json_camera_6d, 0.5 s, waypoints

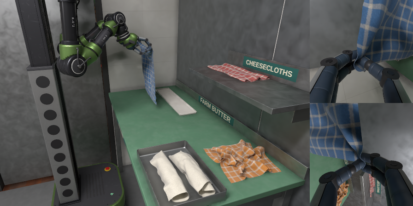R -33 -312 1210, 87 26 42, 38 -90 -23, 0, tips 0 -3 141, 12 5 145, -12 6 144. L -108 -399 1421, 87 26 41, -37 90 24, 0, tips 0 0 144, 12 -6 146, -12 -7 146. Base. Camera 1393, -1 -92 -39
{"right": {"position": [-0.033, -0.312, 1.210], "rotation": [-0.315, -0.362, 0.877, 0.376, -0.896, -0.235], "gripper": 0.000, "thumb": [0.000, -0.003, 0.141], "index": [0.012, 0.005, 0.145], "middle": [-0.012, 0.006, 0.144]}, "left": {"position": [-0.108, -0.399, 1.421], "rotation": [0.310, 0.364, -0.878, -0.375, 0.896, 0.239], "gripper": 0.000, "thumb": [0.000, 0.000, 0.144], "index": [0.012, -0.006, 0.146], "middle": [-0.012, -0.007, 0.146]}, "base": [0.000, 0.000, 0.000]}

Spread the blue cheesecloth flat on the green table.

{"right": {"position": [-0.028, -0.318, 1.209], "rotation": [-0.312, -0.357, 0.880, 0.362, -0.901, -0.237], "gripper": 0.000, "thumb": [0.000, 0.009, 0.135], "index": [0.012, -0.006, 0.140], "middle": [-0.012, -0.004, 0.139]}, "left": {"position": [-0.104, -0.406, 1.420], "rotation": [0.310, 0.364, -0.878, -0.364, 0.899, 0.244], "gripper": 0.000, "thumb": [0.000, -0.016, 0.134], "index": [0.012, 0.009, 0.138], "middle": [-0.012, 0.008, 0.139]}, "base": [0.000, 0.000, 0.000]}
